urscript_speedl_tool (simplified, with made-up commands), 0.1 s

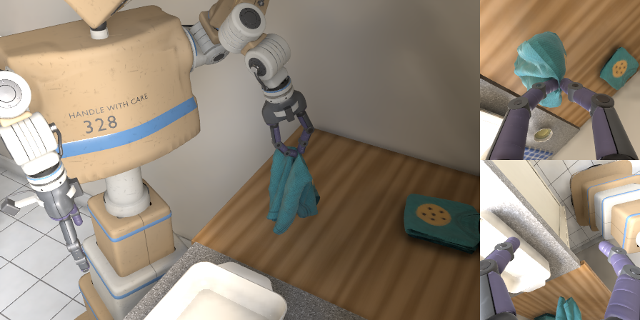R -297 635 632, 13 99 5, -35 0 94, 106, tips 0 -62 146, 0 61 146. L 123 585 858, 31 95 9, 91 -32 28, 0, tips 0 7 147, 0 -9 148. Base. Camera 1720, 0 58 81, 100 0 0

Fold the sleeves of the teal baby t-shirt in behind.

right: speedl(in_tool([0.000, 0.000, 0.000, 0.00, 0.00, 0.00]), a=5)
right: rq_move(40)
right: set_thumb([0.000, 0.000, 0.000])
right: set_index([0.000, 0.000, 0.000])
left: speedl(in_tool([-0.006, 0.103, 0.034, -0.27, -0.15, 0.33]), a=5)
left: rq_move(255)
left: set_thumb([0.000, 0.000, 0.000])
left: set_index([0.000, 0.000, 0.000])
set_base([0.000, 0.000, 0.00])
